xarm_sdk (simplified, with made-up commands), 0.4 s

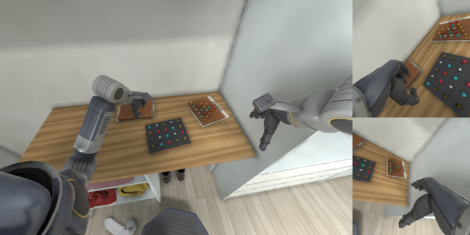R 390 -181 297, 0 0 -100, 100 2 0, 96, tips 15 -12 123, 21 106 124, 4 106 125, -13 107 122, -28 104 102. L 503 259 172, 0 0 -100, -100 0 0, 21, tips 17 -20 107, 17 -70 107, 6 -43 74, -10 -40 66, -21 -39 60. Base. Camera 110 15 620, 65 13 -75, 19 -98 0
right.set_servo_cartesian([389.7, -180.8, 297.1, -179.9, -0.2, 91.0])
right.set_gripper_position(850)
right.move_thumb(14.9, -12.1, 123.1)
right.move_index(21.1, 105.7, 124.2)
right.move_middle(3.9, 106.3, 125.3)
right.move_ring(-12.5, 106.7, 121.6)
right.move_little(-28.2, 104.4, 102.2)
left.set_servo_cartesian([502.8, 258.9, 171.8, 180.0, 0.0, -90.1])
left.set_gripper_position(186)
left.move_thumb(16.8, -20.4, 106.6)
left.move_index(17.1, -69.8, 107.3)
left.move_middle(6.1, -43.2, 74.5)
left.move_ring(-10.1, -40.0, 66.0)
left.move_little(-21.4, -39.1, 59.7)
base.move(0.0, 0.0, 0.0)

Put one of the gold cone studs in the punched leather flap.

right.set_servo_cartesian([389.8, -180.7, 297.0, -179.9, -0.2, 91.0])
left.set_servo_cartesian([479.4, 244.1, 146.5, 179.9, 0.0, -90.5])
left.set_gripper_position(59)
left.move_thumb(16.9, -28.5, 104.9)
left.move_index(18.5, -61.5, 105.0)
left.move_middle(6.1, -43.2, 73.4)
left.move_ring(-10.2, -40.5, 64.9)
left.move_little(-21.3, -39.1, 58.7)
base.move(-0.2, 0.0, 0.0)
